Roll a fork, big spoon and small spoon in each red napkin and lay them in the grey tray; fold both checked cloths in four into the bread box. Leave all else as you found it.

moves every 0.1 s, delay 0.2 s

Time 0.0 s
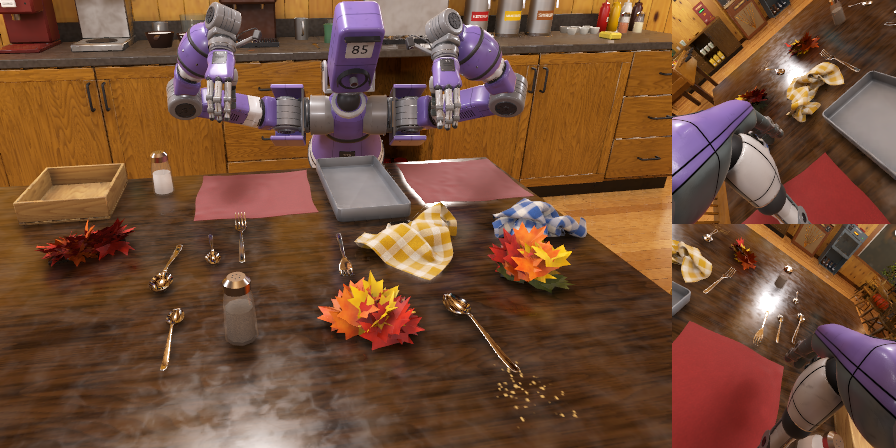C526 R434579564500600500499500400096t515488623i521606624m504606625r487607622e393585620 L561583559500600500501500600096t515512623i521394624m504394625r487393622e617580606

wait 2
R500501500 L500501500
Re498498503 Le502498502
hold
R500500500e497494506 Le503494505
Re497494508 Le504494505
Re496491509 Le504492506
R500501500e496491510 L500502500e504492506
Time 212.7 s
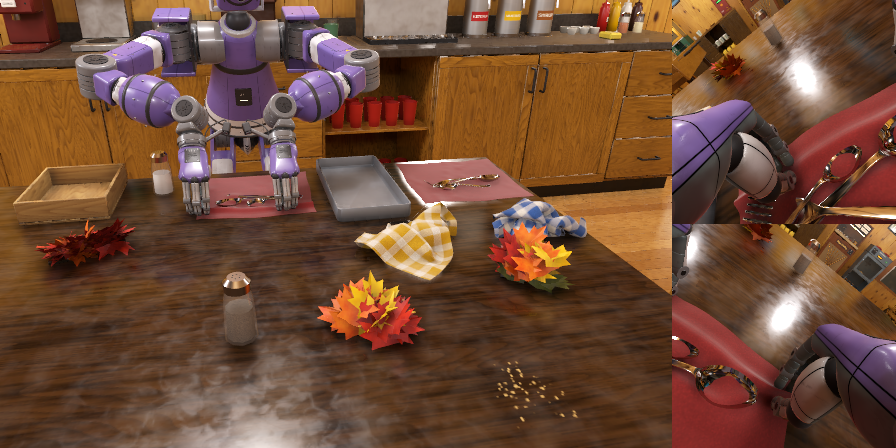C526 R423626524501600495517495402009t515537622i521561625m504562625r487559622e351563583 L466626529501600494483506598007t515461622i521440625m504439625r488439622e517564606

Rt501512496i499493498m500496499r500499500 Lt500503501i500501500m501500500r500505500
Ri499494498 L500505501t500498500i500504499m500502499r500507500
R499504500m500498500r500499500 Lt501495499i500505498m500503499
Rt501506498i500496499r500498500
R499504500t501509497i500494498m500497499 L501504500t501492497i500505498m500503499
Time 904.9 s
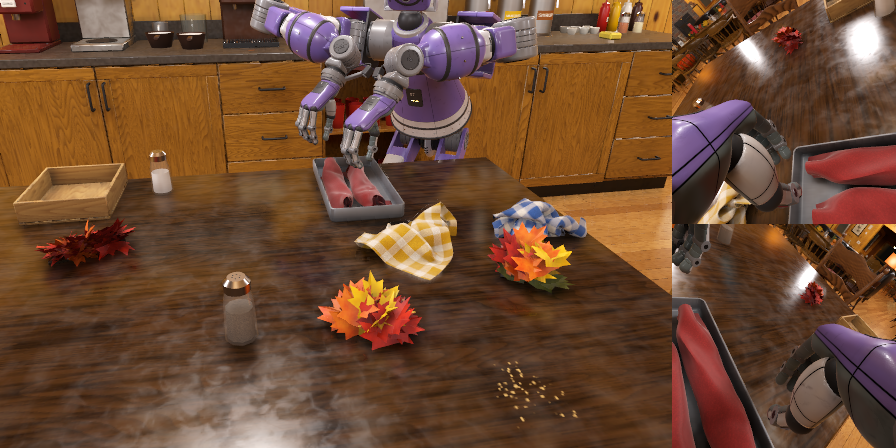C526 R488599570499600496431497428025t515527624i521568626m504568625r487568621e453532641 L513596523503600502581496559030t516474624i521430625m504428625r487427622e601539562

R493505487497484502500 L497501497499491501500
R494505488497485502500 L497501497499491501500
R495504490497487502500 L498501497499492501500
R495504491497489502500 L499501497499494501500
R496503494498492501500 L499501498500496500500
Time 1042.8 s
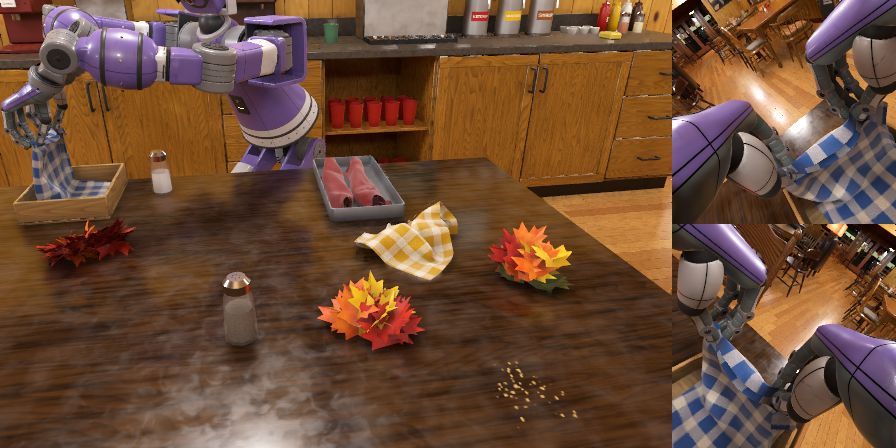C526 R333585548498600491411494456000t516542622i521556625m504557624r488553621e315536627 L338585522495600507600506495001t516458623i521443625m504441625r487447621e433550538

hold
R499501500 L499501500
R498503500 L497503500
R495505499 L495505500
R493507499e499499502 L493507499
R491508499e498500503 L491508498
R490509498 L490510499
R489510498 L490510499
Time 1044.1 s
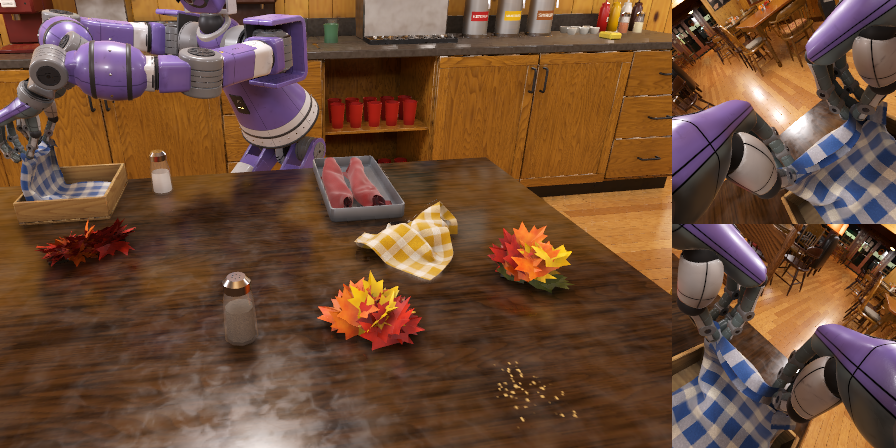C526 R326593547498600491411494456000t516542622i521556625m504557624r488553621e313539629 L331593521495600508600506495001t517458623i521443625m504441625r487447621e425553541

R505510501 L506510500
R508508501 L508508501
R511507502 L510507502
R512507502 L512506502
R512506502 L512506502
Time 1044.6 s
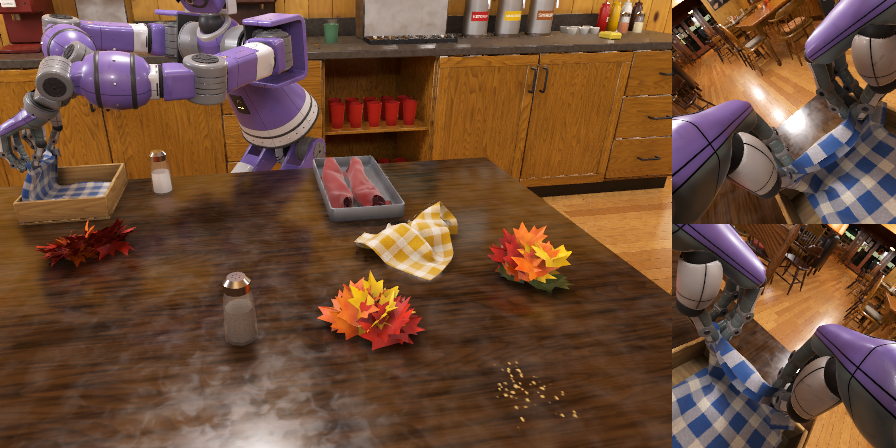C526 R328598548498600491411494456000t516542622i521556625m504557624r488553621e313542628 L333598521495600507600506495001t517458623i521443625m504441625r487447621e427557541

R512506502 L512506502
R512506502500500499500 L512507503
R512506502 L512507503500500499500
R511506502501500498500 L512507502e512499496
R511507502e503501495 L511506502501500498500
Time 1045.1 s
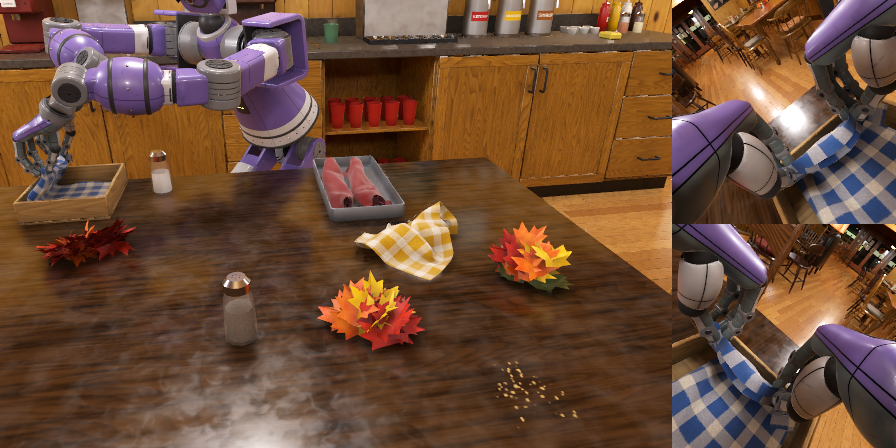C526 R335601549498600491410494456000t516542622i521556625m504557624r488553621e314544625 L339601522495600507600506495001t517458623i521443625m504441625r487447621e435559538

R511508502501500498500e502500497 L511506502501500498500
R511507502500500498500 L511507502501501498500
R511507502500500498500 L511507501500501498500
R511508502501500498500 L510508502500500497500
R509507502501500498500 L509507501
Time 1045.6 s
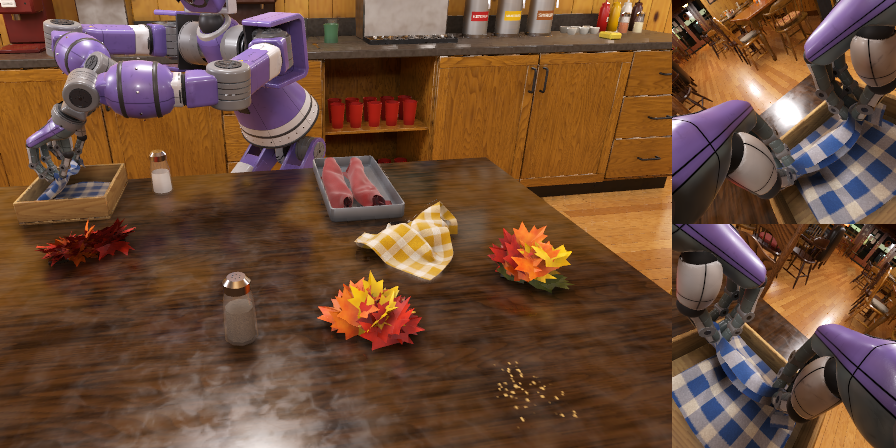C526 R341605550502600491410498456000t516542622i521556625m504557624r488553621e315545623 L345605523498600508600503494001t517458623i521443625m504441625r487447621e441559536

R509508502501500498500 L509508502501500498500
R508508502500500497500 L508508502501500497500
R508507501500500497500 L508508502
R507506501 L507507501501500498500
R506506501501500499500 L506506501501500498500
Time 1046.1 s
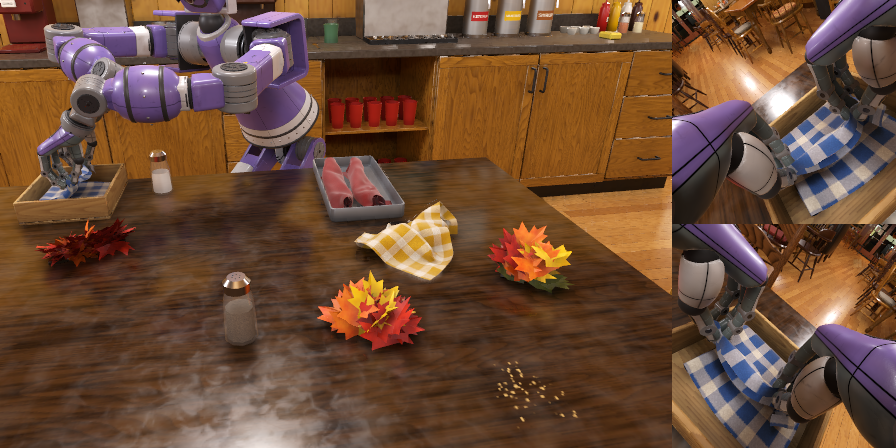C526 R346609551506600492410502456000t516542622i521556625m504557624r488553621e316548622 L350609524502600508600498495001t516458623i521443625m504441625r487447621e444560536

R504505501501500499500 L504504501
R502503500500500499500 L502502500
hold
R501500500 L501500500
hold
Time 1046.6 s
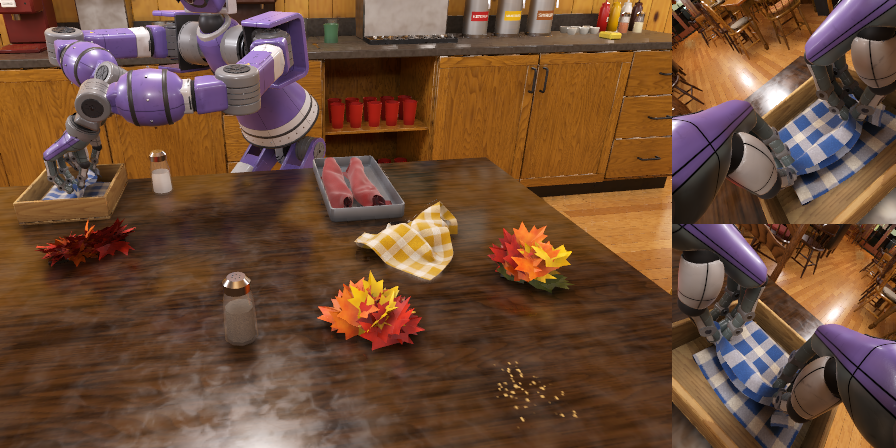C526 R348611551508599493410504456000t516542622i521556625m504557624r488553621e317550621 L353611525504599509600496495001t516458623i521443625m504441625r487447621e446561536

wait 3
L500500500500500499500
R500501501500500499500 L500501501
R501503502500501498500 L500503501500501499500
R501505502 L501505502500501498500
R502505502500501498500 L501505502
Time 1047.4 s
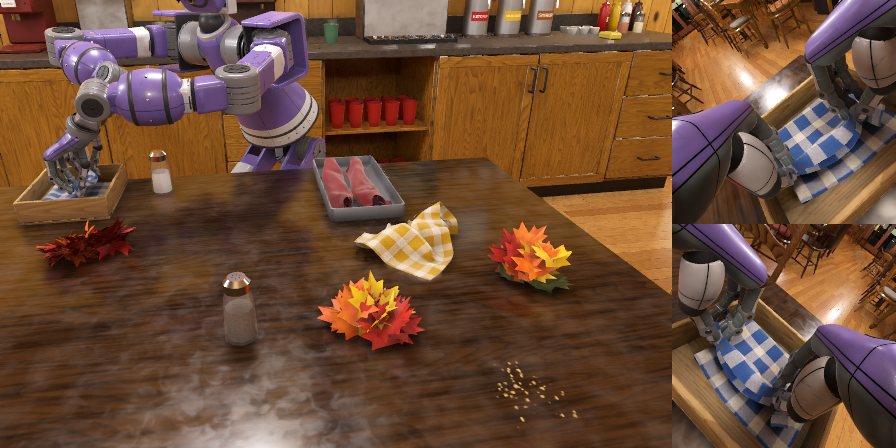C526 R348611551508599493410504456000t516542622i521556625m504557624r488553621e317550621 L353611525505599509600495495001t516458623i521443625m504441625r487447621e446561536

R502505502501500498500 L501505502500501498500
R502505503501500498500 L501505502500501498500
R501506502500501498500 L500506502501501498500
R501506502500501498500 L500506502501500498500
R501505501 L500506501
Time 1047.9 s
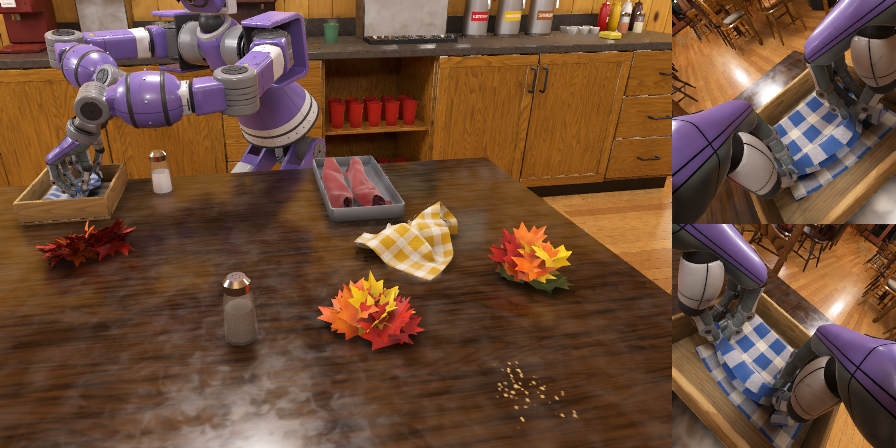C526 R349614552511599494410508457000t516542622i521556625m504557624r488553621e316552622 L354614526508599509599492493001t516458623i521443625m504441625r487447621e445562536

R500505501500500499500 L501505501500501499500
R500505500500501499500 L500505500500501499500
R500505500e500499499 L500504500
L500503500500500499500
R500501500 L500502500
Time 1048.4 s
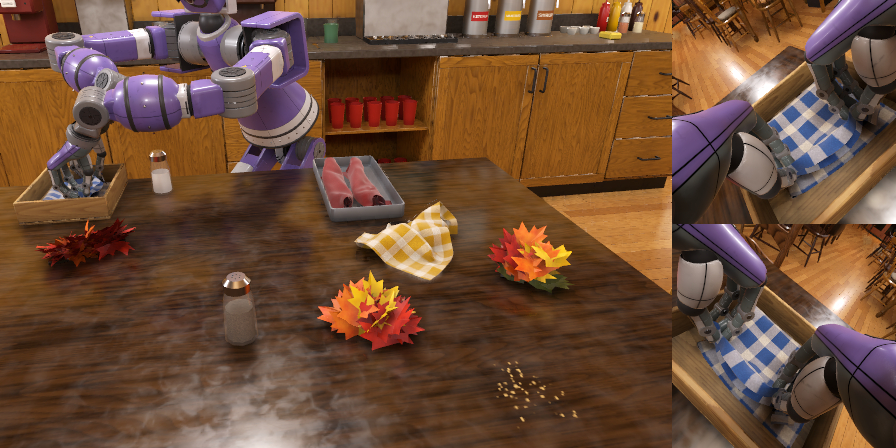C526 R350617553514599493410510458000t516542622i521556625m504557624r488553621e316554622 L354617526511599510599490492001t516458623i521443625m504441625r487447621e443563536

R500500500
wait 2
Rt501515494
Rt501511496i499491497m501497499r500501500 Lt500488495i499510496m500503498r500499500
Rt500500499i499499499m501502500r500506500 Lt499499499i500502499m500499500r500494501
Rt499490502i500506500m500506501r500508500 Lt499509502i500495500m500496501r500491500
Rt499488502i500508500m500507501r500508500 Lt499512502i500493500m500495501r500491500
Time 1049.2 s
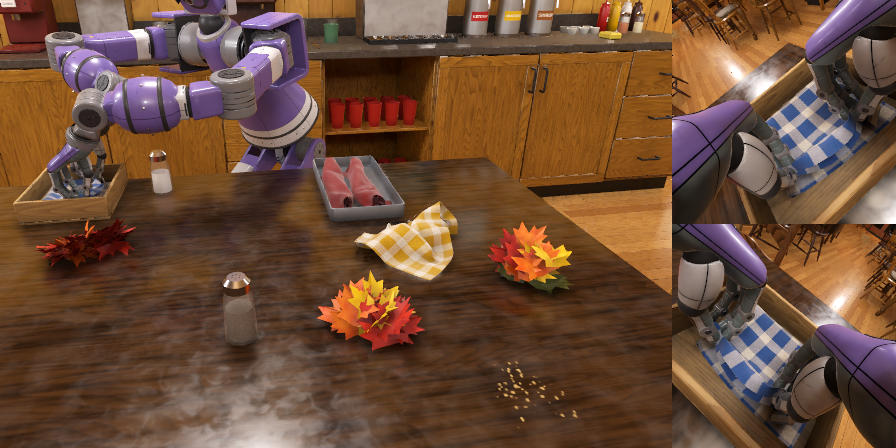C526 R350618553514599493410510458000t516542622i521556625m504557624r488553621e316554622 L354618526512599510599489492001t516458623i521443625m504441625r487447621e443564536

Rt499488502r500507500 Lt499512502i500492501
Rt500494500m500502500 Lt499506500i500496500r500497500
Rt500498500
hold
L500499500t500499500
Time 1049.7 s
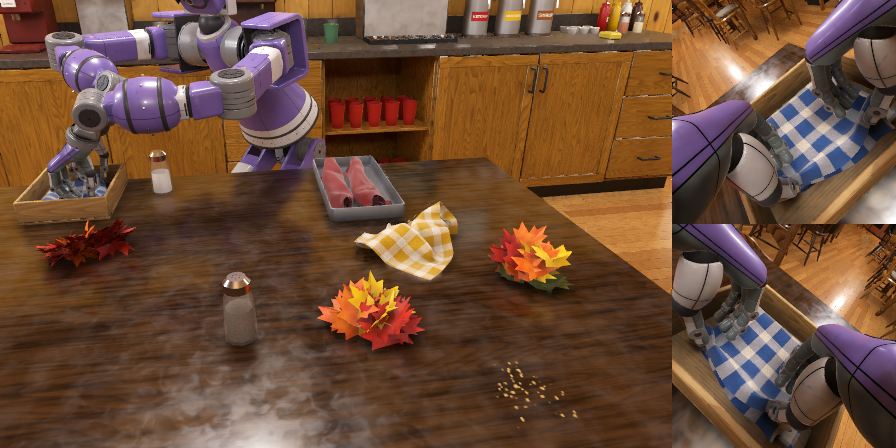C526 R350618553514599493410510458020t515529624i521564625m504564625r488564621e316554622 L354618526512599510599489492020t515471625i521436626m504436625r487436621e443564536

R500499500
hold
hold
R500499500 L500499500
R500498500 L500498500
R500496500 L500496500
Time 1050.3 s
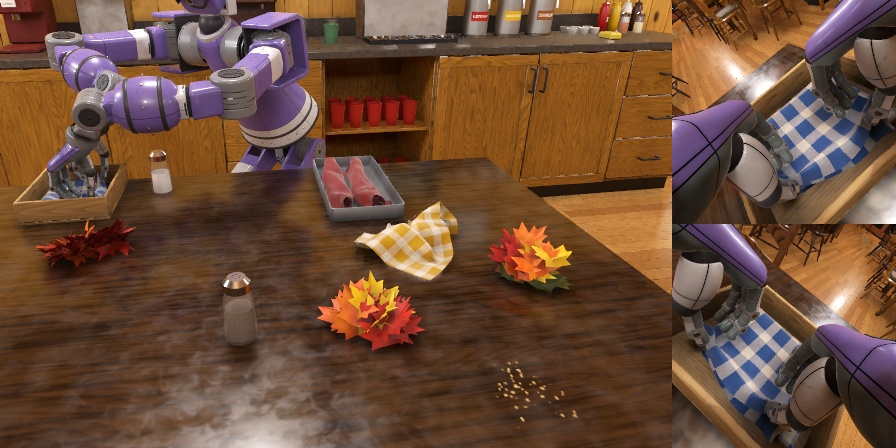C526 R350617553514599493410510458020t515529624i521564625m504564625r488565621e316553622 L354617526512599510599489492019t515470624i521436625m504436625r487436621e443564536

R500494500 L500494500500500501500
R499492500 L500491500
R499489500500500501500 L500489499500500501500e502492499
R499487500500500502500 L499487500500500502500
R500486500500500502500 L500486500
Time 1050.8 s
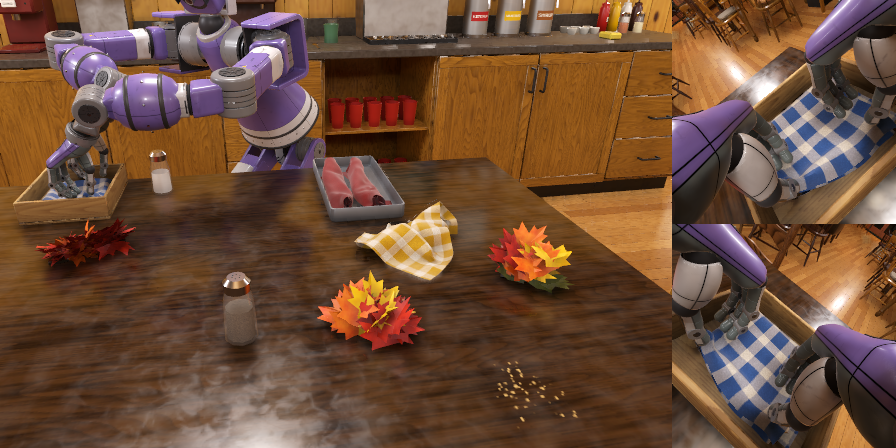C526 R350615553514599493410510458020t515529624i521564625m504564625r488565621e316552622 L354615526511599510599490492019t515470624i521436625m504436625r487436621e444563536

R501486500500500502500 L501486500499500502500
R501484500500499503500t500499500i500501500m500502500r500502500 L501483500499500503500t500502500i500499500m500499500r500498500
R502480500499499504500t500495500i500506500m500506500r500506500 L502480500499499504500t500506500i500494500m500494500r500494500
R503478500499499505500 L503478501500499505500
R504477500499499505500t500496500e505484496 L504477501500499505500
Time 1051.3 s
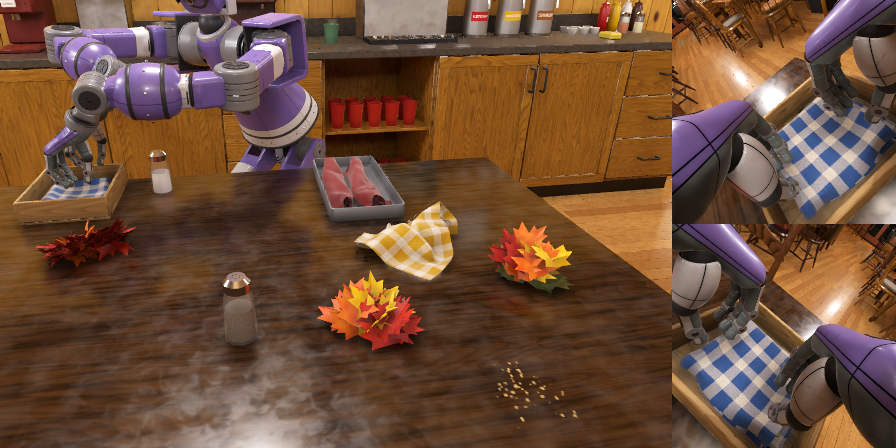C526 R350608553510599493410506458020t515529624i521564625m504564625r488565621e316548622 L354607526507599509599494492020t515470624i521436625m504436625r487435621e446559535

R503477500500499505500e506481496 L504477501499499505500
R503479501500499505500e505484497 L504479500499499505500
R503481501499499505500 L504481500499499504500
R502487500 L503487501500500503500
R501490500500500502500 L501490500500500502500
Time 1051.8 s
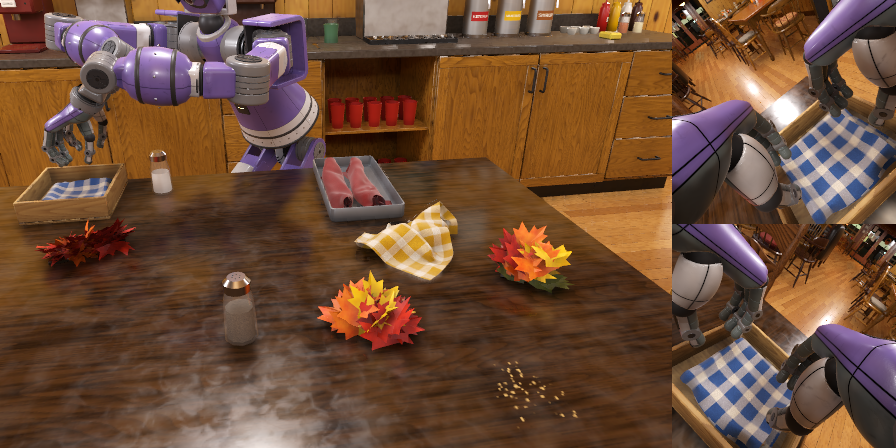C526 R351597553502600492410498456031t515524624i521570625m504570625r488570621e319540620 L355597527499600508600502494031t515476624i521430625m504430625r487430621e452556534

R500495500 L500495500500500501500
hold
hold
R498498500 L502498501500498500500
R497496501500499501500 L504496502499496500500e508493500
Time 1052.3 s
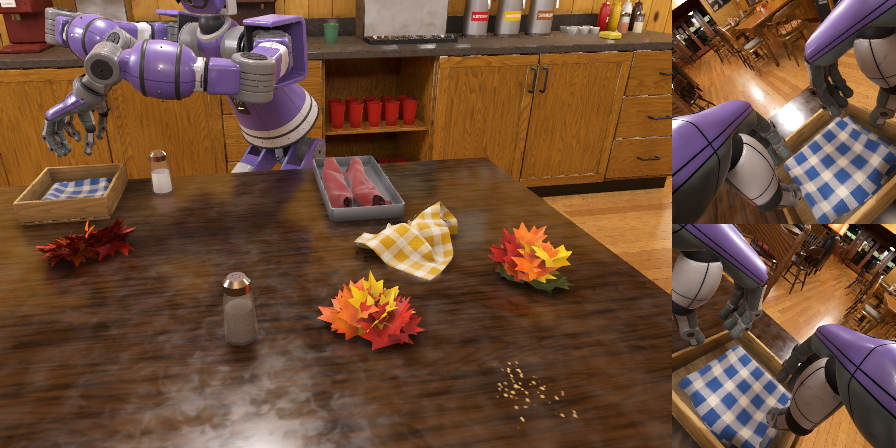C526 R351591553498600491411494456031t515524624i521570625m504570625r488570621e320538619 L356591527495600507600506495031t515476624i521430625m504430625r487430621e454555534

R494492502501497501500 L508492504498493500500
R491489503502496501500 L511489505498490500500
R488485503503496501500 L513486506498487500500
R486484504503495502500 L513484507497486500500
R485485504502493502500 L512485508497485499500
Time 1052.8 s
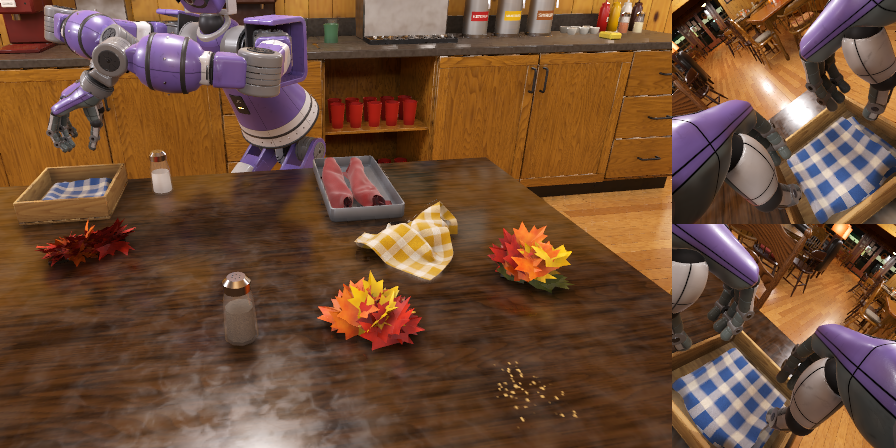C526 R349588554497600493412494453031t515524624i521570625m504570625r488570621e318536622 L359588528494600504600506504031t515476624i521430625m504430625r487430621e459551534

R485488504502491501500 L510488508498486499500
R483491503501489501500 L506491508499486500500
R482494503501487500500 L502494508499487500500
R482496504500485500500 L499496508500487499500e496491500
R482497504500484500500e486502528 L497497508500488499500e492490500
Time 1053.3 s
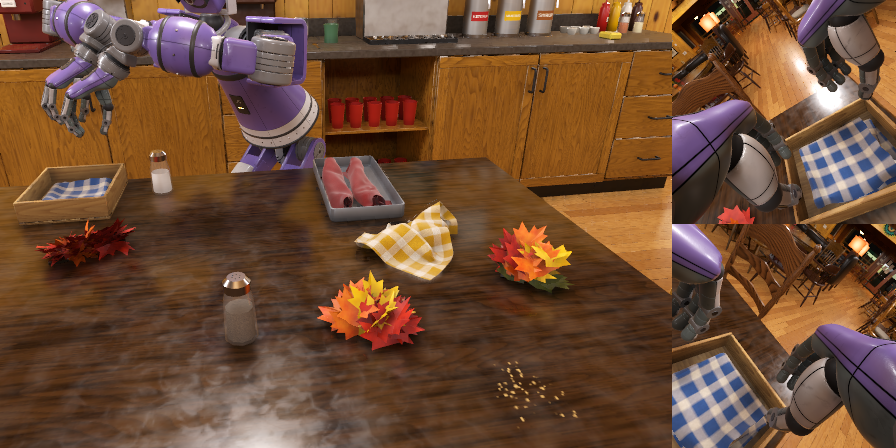C526 R341581556495600496420494441031t515524624i521570625m504570625r488570621e314533630 L365581532494600499595507530031t515476624i521430625m504430625r487430621e465546535

R481498504500484500500 L497497508500488500500
R482496503499484500500 L498497508500488500500
R482498503500484500500 L498499508500488500500
R481497503500484500500 L497497509500488500500
R481498503500485499500 L497497508500487500500
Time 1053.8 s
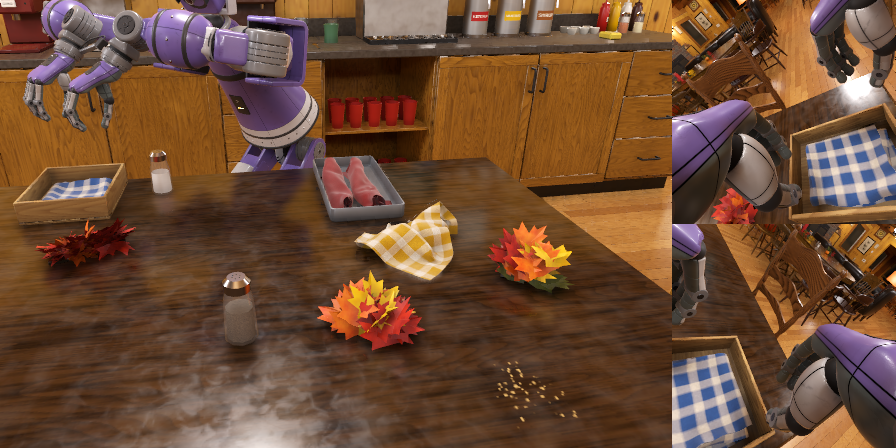C526 R332579558496600495440494420031t515524624i521570625m504570625r488570621e307535644 L364579536494600497586506551031t515476624i521430625m504430625r487430621e462542535

R482498503499485499500 L497498508500488499500
R482498504500484500500 L498498508500488499500
R482498504500484500500 L498497508500488500500
R482497503500484500500e497503516 L498497508500488500500
R482497503500484500500e498502513 L497498508500488500500
